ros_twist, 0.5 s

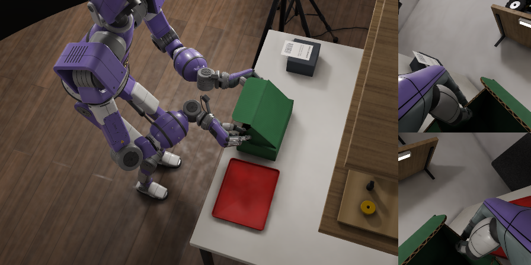R 541 -102 123, 91 33 -24, 36 -93 11, 0, tips 18 39 124, 17 53 126, 6 45 62, -10 43 55. L 540 103 121, 91 -34 -24, -37 -92 -12, 0, tips 15 -40 124, 16 -56 126, 7 -45 62, -10 -43 56. Base. Camera 786 -908 1654, -24 44 -87, 94 34 -9

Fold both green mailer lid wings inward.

right_twist: {linear: {x: 0.000, y: 0.000, z: 0.000}, angular: {x: 0.00, y: 0.00, z: 0.00}}
right_gripper: {position: 0.000}
right_thumb: {thumb_x: -0.003, thumb_y: 0.000, thumb_z: 0.000}
right_index: {index_x: 0.000, index_y: 0.000, index_z: 0.000}
right_middle: {middle_x: 0.000, middle_y: 0.000, middle_z: 0.000}
right_ring: {ring_x: 0.000, ring_y: 0.000, ring_z: 0.000}
left_twist: {linear: {x: -0.058, y: 0.026, z: -0.004}, angular: {x: 0.16, y: 0.10, z: -0.15}}
left_gripper: {position: 0.002}
left_thumb: {thumb_x: -0.001, thumb_y: 0.024, thumb_z: 0.003}
left_index: {index_x: -0.004, index_y: -0.025, index_z: 0.003}
left_middle: {middle_x: 0.000, middle_y: 0.001, middle_z: 0.003}
left_ring: {ring_x: 0.000, ring_y: 0.001, ring_z: 0.003}
cmd_vel: {linear: {x: 0.000, y: 0.000}, angular: {z: 0.000}}
